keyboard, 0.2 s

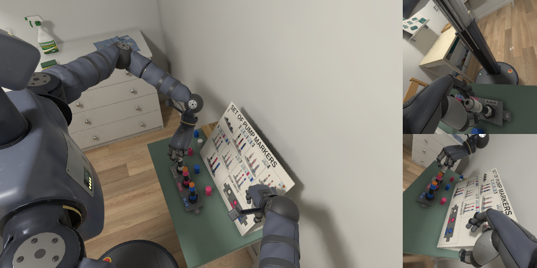R 142 727 357, 0 100 0, -8 0 100, 45, tips 15 16 124, 23 77 125, 6 77 125, -10 40 66, -22 40 60. L -112 802 638, -2 100 1, 50 0 87, 36, tips 15 -21 125, 24 -72 126, 6 -72 125, -10 -40 62, -22 -40 55. Camera 929, -2 73 68, 100 3 0

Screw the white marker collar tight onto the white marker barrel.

L> r1 q24 l1 x1 ring 1 0 1 little 1 0 3
